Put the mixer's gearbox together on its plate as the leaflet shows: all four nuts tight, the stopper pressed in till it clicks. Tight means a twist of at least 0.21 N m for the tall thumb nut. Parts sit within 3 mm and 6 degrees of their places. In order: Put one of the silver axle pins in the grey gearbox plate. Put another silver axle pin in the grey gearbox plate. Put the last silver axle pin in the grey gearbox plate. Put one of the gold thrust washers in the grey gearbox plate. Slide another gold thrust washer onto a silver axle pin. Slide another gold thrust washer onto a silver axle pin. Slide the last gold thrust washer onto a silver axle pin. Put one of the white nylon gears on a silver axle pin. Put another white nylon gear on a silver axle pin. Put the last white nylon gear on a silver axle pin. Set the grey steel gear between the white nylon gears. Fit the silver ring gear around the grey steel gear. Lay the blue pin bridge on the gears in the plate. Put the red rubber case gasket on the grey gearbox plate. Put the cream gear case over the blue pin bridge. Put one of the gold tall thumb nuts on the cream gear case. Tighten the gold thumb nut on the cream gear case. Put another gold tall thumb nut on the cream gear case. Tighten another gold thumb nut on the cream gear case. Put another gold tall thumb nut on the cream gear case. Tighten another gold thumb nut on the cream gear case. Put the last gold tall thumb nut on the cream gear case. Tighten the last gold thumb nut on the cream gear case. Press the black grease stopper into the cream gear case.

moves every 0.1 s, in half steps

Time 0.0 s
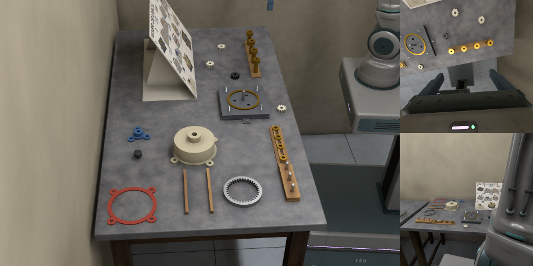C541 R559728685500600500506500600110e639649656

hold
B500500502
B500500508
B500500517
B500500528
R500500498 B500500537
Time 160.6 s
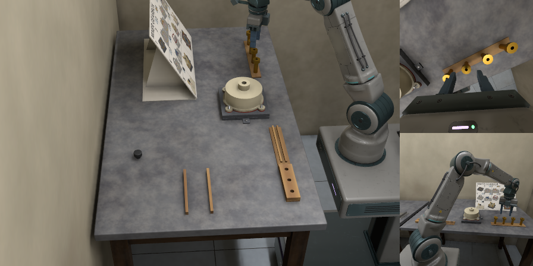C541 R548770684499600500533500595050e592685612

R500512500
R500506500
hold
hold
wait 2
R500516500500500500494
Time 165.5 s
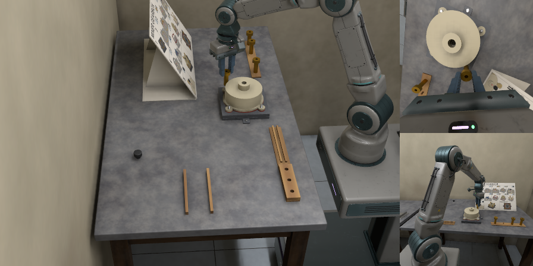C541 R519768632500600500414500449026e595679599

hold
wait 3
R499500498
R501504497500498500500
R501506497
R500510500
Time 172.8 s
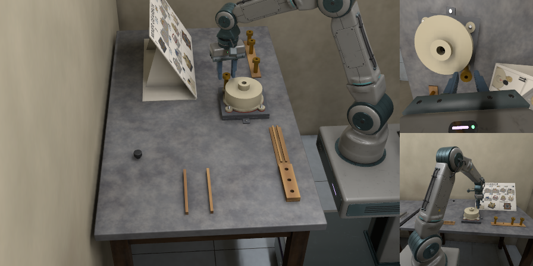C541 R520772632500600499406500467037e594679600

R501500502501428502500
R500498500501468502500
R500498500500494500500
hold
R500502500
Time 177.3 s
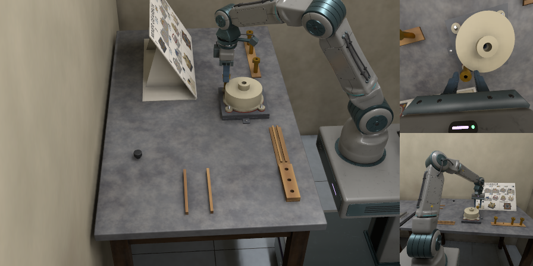C541 R519772632500600500492500400037e581682578

R501500502500404500500
R501498502501384502500
R500498500500380500500
R501500502500380500500
R501500502500382500500
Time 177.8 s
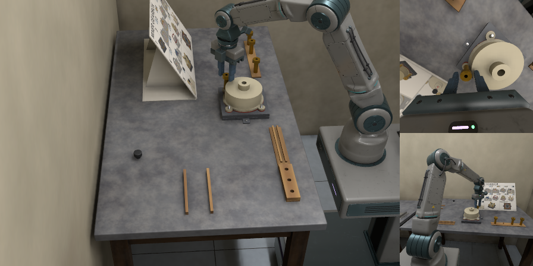C541 R519772632500600500578500437037e585680583

R500500500500382500500
R500500500500380500500
R500500500500380500500
R500500500500382500500
R500500500500382500500
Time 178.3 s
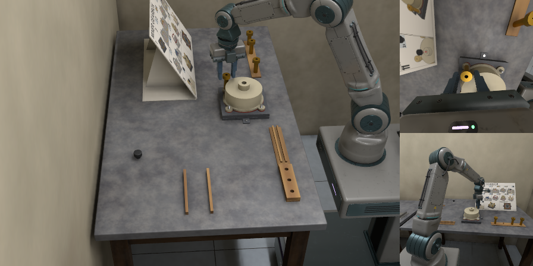C541 R520772632500600500594501535037e588679588

R500500500500380500500
R501498502500380500500
R500500500500382500500
R500500500500382500500
R500500500500380500500
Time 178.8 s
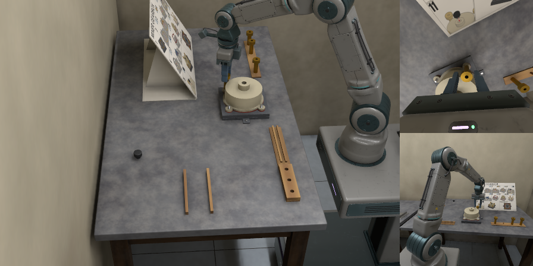C541 R519772632500600499518501598037e590679592

R502500499500380500500
R500500500501380502500
R500500500501382502500
R500500500500382500500
R500500500502380499500
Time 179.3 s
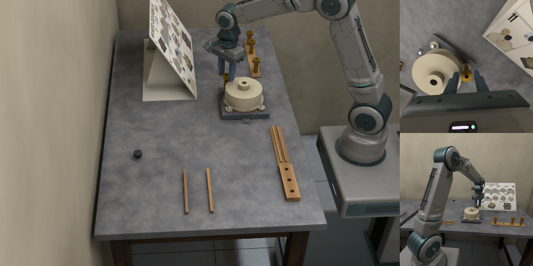C541 R520772632500600499424500565037e592679596

R500500500500380500500
R500500500501380502500
R500500500500382500500
R500500500500382500500
R500500500500388500500
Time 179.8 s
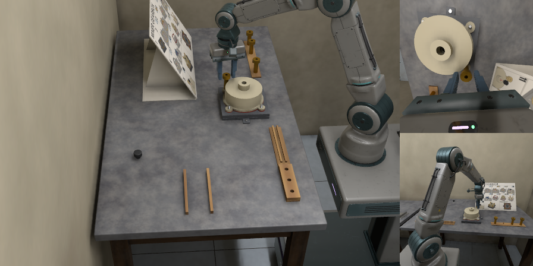C541 R520772632500600499406500467037e594679600

R500500500501426502500
hold
R500500500500496500500
hold
hold
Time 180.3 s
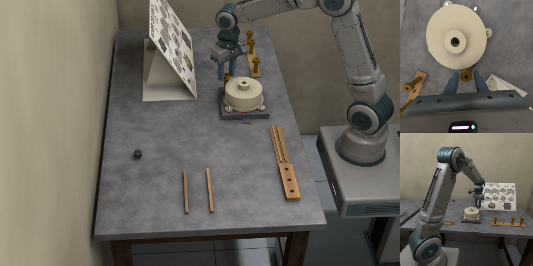C541 R520772632500600500421499438037e595679601

hold
R500498500500510500464
R500500500500526500500
R499500498500560500500
R499500498500594500500
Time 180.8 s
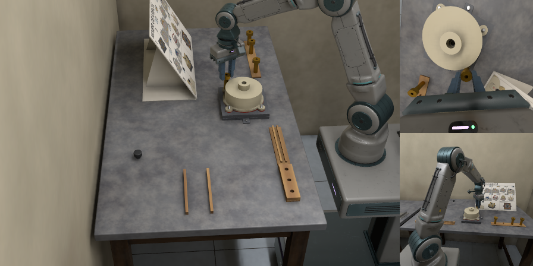C541 R520772632500600500411500455026e594679601

R499500498500614500500
R499500498500620500500
R499500498500620500500
R499500498500620500500
R499500498498620501500
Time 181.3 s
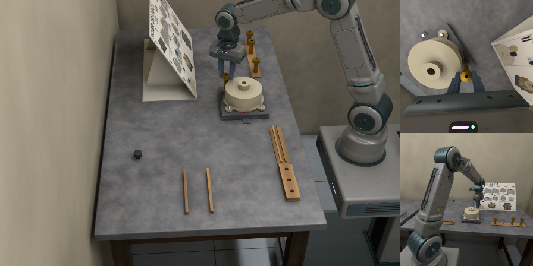C541 R520772632500600500415500553026e593679596

R499500498498620501500
R499500498498618501500
R499500498498618501500
R499500498498620501500
R499500498498620501500
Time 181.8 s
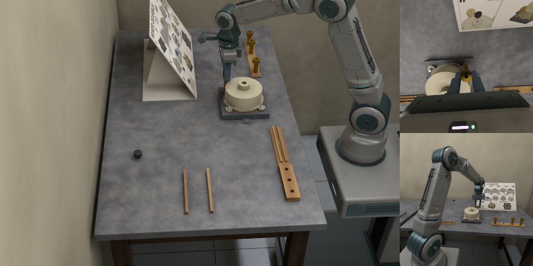C541 R520772632500600500503500600026e591679592

R499500498498620501500
R499500498498618501500
R499500498498618501500
R499500498498620501500
R500500500498620501500
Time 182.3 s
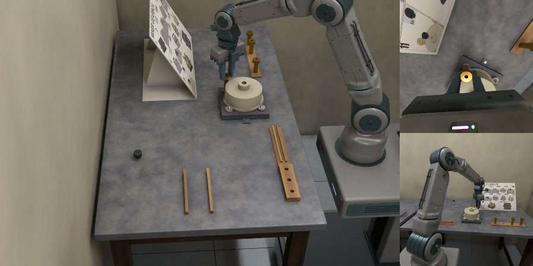C541 R520772632500600500587500549026e588679588

R500500500498620501500
R500500500498620501500
R499500498498620501500
R499500498500618500500
R499500498500618500500
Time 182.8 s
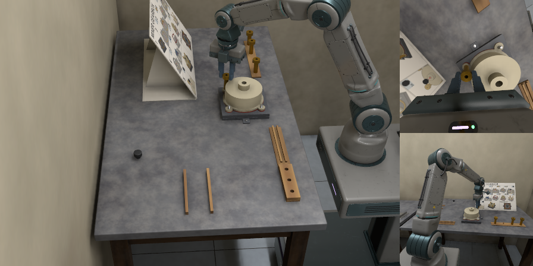C541 R520772632500600500591500458026e585680584

R500500500500620500500
R500500500500620500500
R500500500500618500500
R500500500500612500500
R500498500500574500500
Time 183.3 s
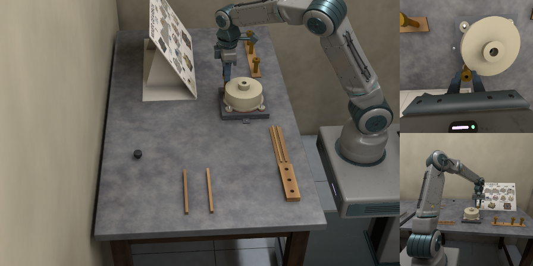C541 R520772632500600500501500400026e581682578

hold
hold
R499498498500500500500
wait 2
R500498500500490500511
R500498500500474500500
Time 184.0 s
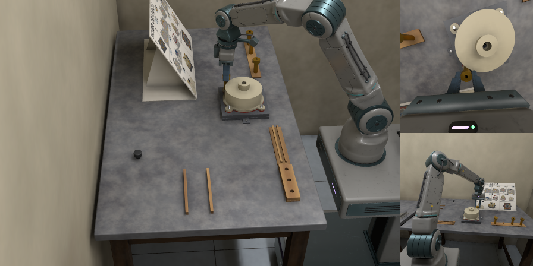C541 R520772632500600500490500401034e581682578

R500500500500442500500
R500500500500412500500
R502500499500394500500
R502500499500390500500
R501500502500390500500
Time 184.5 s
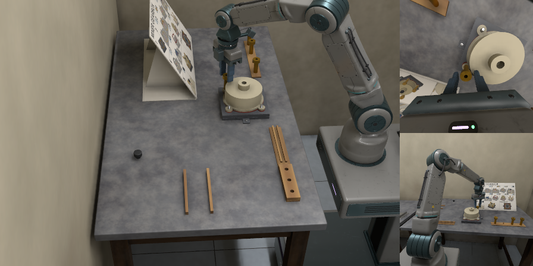C541 R520772632500600500559500419037e584681582

R501500502500390500500
R500500500500390500500
R500500500500390500500
R500500500500390500500
R500500500500390500500
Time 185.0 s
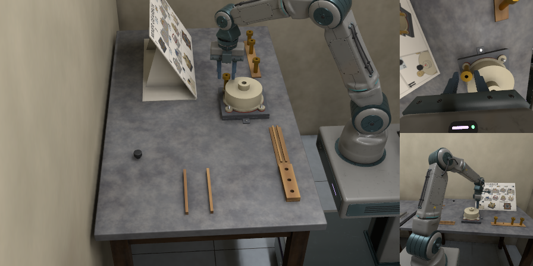C541 R520772632500600500600500502037e587680587

R500500500500390500500
R500500500500390500500
R500498500500390500500
R500500500500390500500
R500500500500388500500
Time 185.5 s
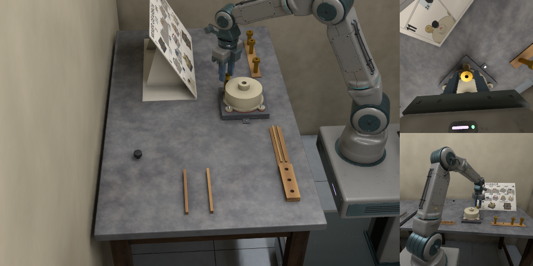C541 R520772632500600500556500583037e589679591

R500500500500390500500
R500500500500390500500
R500500500500390500500
R500500500500390500500
R500500500501390502500
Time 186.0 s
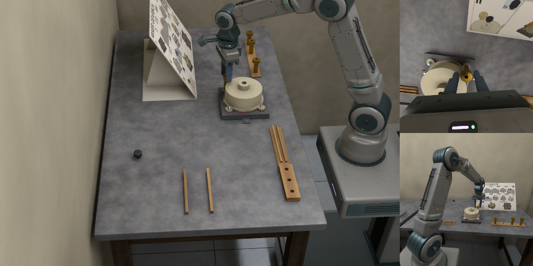C541 R520772632500600499463501593037e591679594

R500500500501390502500
R500500500500390500500
R500500500500390500500
R500500500500396500500
R502500499500432500500
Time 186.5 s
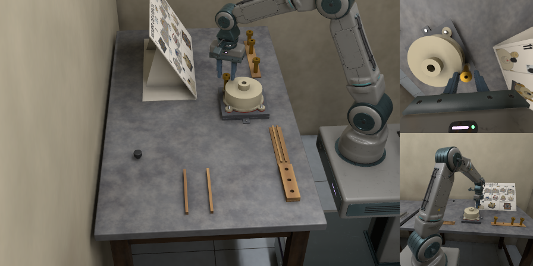C541 R520772632500600499403500524037e593679598

R500500500500472500500
hold
hold
hold
R500500500500510500464
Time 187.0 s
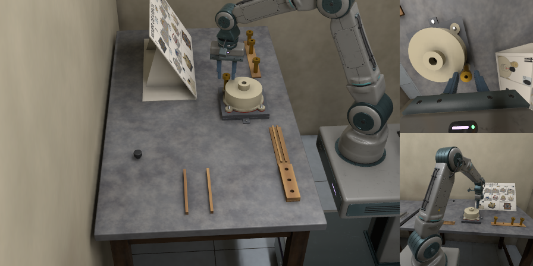C541 R520772632500600499401500512037e593679599

R500500500500524500500
R500500500500558500500
R500500500500590500500
R500500500500606500500
R500500500500610500500
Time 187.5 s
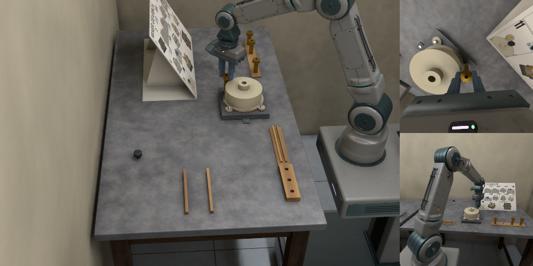C541 R520772632500600499428500570026e592679596

R500500500500610500500
R500500500500610500500
R500500500500610500500
R500500500500612500500
R500500500500610500500
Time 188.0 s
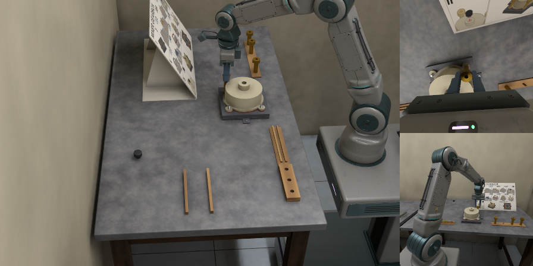C541 R520772632499600500517500599026e590679592

R500500500499610498500
R499500498498610501500
R499500498498612501500
R499500498498610501500
R499500498498610501500
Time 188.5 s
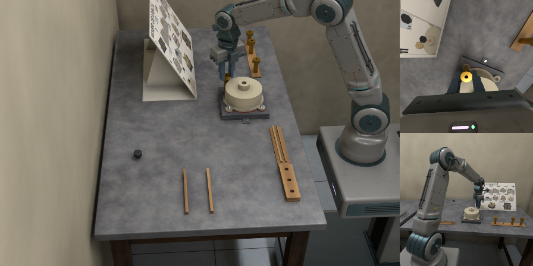C541 R520772632500600500590500543026e588679589

R499500498498610501500
R499500498498610501500
R499500498498610501500
R499500498498610501500
R499500498498612501500
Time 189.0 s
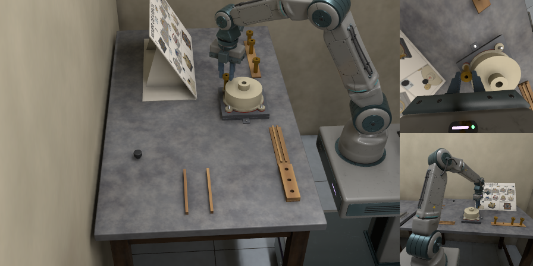C541 R520772632500600500587500450026e585680584

R499500498498606501500
R499498498498582501500
R499498498498556501500
R499498498498540501500
R499498498498536501500
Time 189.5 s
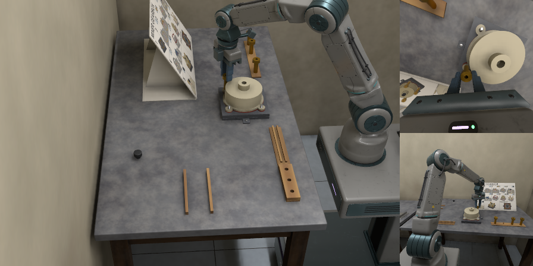C541 R520772632500600500544500410026e583681581

R499498498500536500500
R499498498500540500500
R499498498498564501500
R499498498500584500500
R499498498500564500500
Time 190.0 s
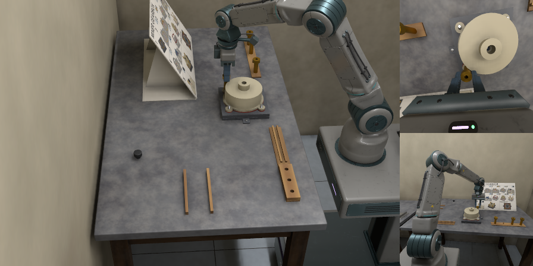C541 R520773632500600500493500400026e581682578

R499498498500528500500
hold
hold
R499498498500488500511
R499498498500474500500
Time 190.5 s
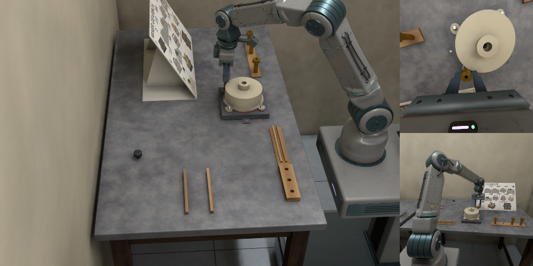C541 R519772632500600500492500400037e581682578

R500498500500440500500
R501500502500410500500
R501500502500394500500
R500500500500390500500
R501500502500390500500
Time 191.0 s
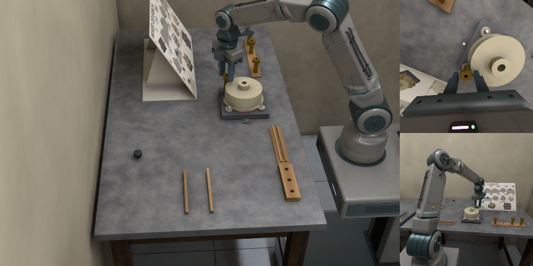C541 R519772632500600500559500419037e584681582

R501500502500390500500
R500500500500390500500
R500500500500390500500
R500500500500390500500
R500500500500390500500
